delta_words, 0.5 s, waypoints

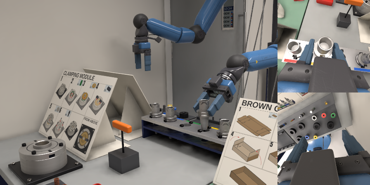R 12 187 1491, 0 100 0, -43 0 90, 94. L 202 268 950, -64 57 -51, -63 0 78, 49. Base. Camera 427, -1 21 98, 100 5 0

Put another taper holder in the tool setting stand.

R right 0 L right 1 down 50 away 1 ccw 1 open 15
